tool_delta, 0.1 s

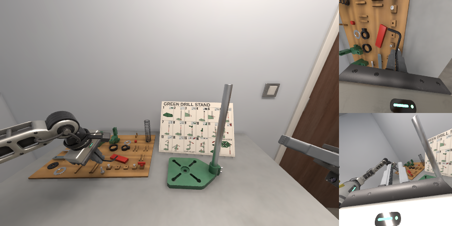R 254 143 199, -84 -20 51, 43 33 84, 16. L -279 335 357, 8 93 36, -14 37 -92, 4. Base. Head -5 21. Camera 447, 0 36 93, 100 0 0

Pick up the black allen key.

R468501530502495519500 L548499485504503506496 B500500500 E500500
